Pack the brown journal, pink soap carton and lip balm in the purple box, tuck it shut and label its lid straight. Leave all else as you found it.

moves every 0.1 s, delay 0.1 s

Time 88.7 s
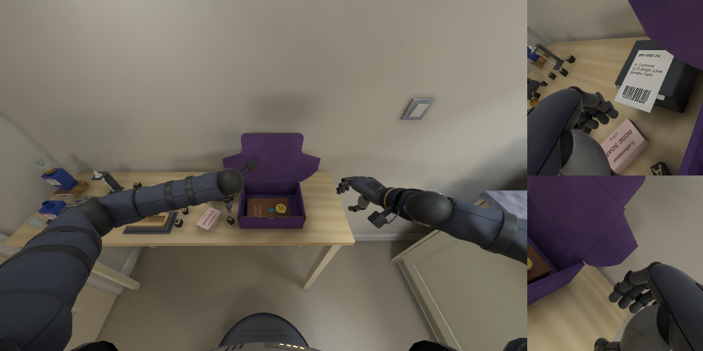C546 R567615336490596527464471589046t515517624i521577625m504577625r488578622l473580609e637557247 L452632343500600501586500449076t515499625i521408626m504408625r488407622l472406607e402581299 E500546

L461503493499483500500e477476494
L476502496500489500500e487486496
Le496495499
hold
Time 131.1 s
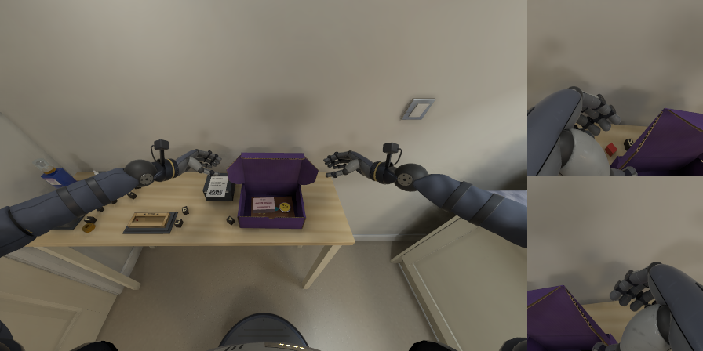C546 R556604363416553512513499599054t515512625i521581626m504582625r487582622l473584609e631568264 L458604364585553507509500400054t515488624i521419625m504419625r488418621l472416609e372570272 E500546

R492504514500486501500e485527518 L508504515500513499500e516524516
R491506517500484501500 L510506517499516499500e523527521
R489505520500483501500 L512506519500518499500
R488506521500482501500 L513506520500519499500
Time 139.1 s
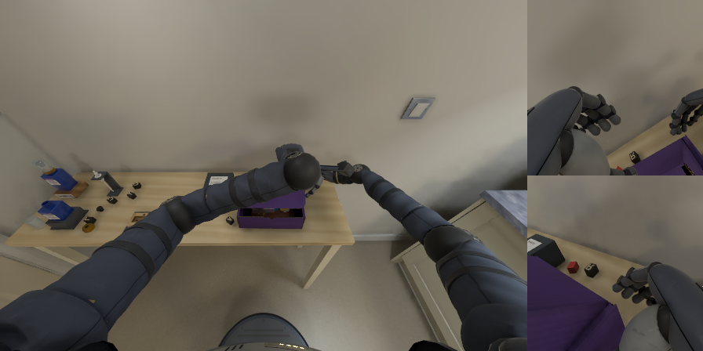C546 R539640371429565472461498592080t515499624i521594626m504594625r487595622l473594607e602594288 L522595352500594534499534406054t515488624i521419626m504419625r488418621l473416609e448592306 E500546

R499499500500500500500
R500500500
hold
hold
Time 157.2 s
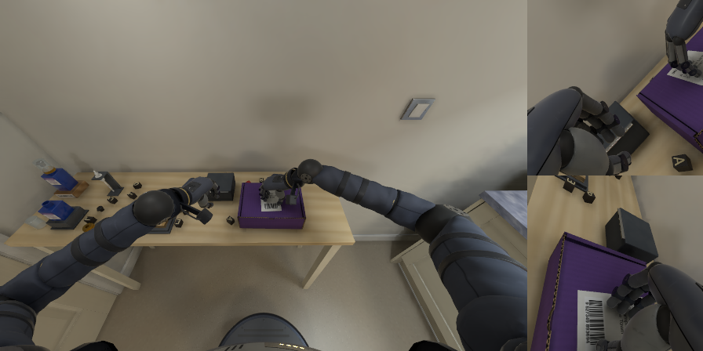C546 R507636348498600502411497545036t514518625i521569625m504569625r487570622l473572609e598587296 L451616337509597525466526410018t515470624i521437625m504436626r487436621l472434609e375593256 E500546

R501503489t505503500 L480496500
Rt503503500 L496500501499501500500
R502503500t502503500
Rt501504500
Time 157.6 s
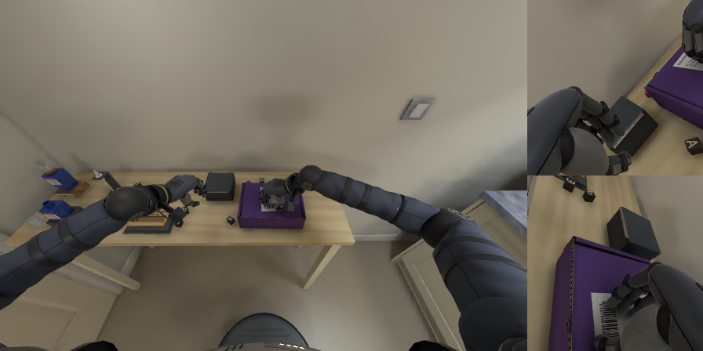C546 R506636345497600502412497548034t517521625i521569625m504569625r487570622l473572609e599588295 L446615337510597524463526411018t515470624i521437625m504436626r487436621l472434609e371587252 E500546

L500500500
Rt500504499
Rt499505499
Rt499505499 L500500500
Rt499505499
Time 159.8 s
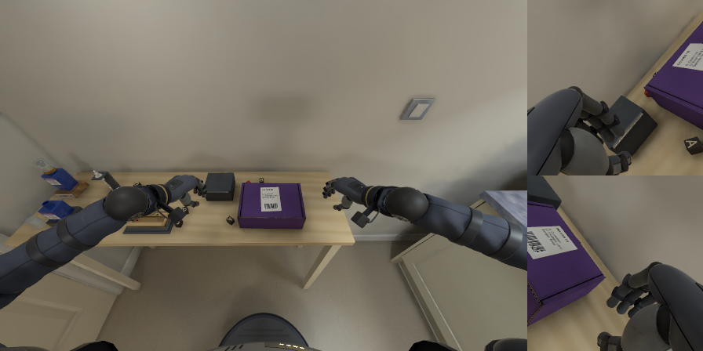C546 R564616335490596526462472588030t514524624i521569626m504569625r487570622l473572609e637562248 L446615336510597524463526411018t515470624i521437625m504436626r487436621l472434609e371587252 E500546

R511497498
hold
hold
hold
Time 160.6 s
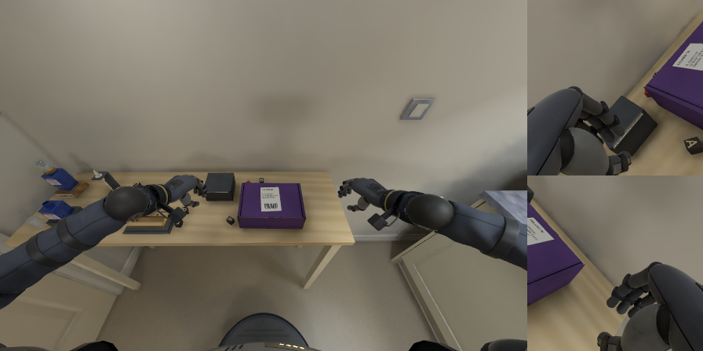C546 R567615335489596527465471589030t514524624i521569626m504569625r487570622l473572609e637560246 L446615336510597524463526411018t515470624i521437625m504436626r487436621l472434609e371587252 E500546

hold
hold
R500500500
hold
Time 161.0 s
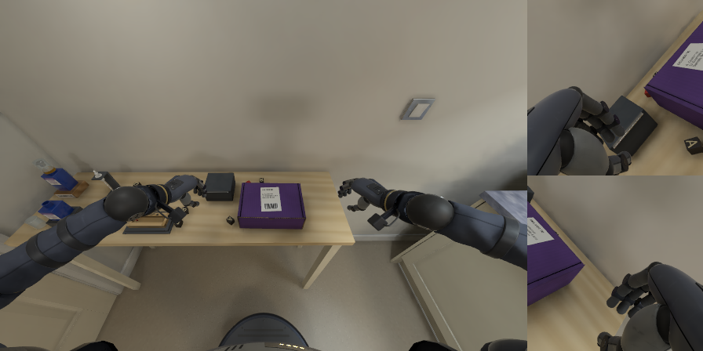C546 R567615335489596527465471589030t514524624i521569626m504569625r487570622l473572609e637560246 L446615336510597524463526411018t515470624i521437625m504436626r487436621l472434609e371587252 E500546

hold
hold
hold
hold
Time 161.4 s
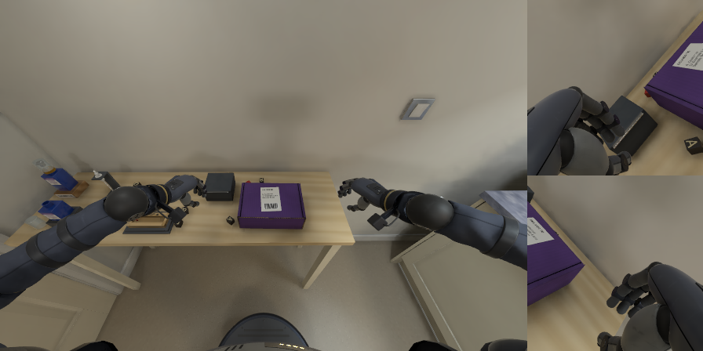C546 R567615335489596527465471589030t514524624i521569626m504569625r487570622l473572609e637560246 L446615336510597524463526411018t515470624i521437625m504436626r487436621l472434609e371587252 E500546

done
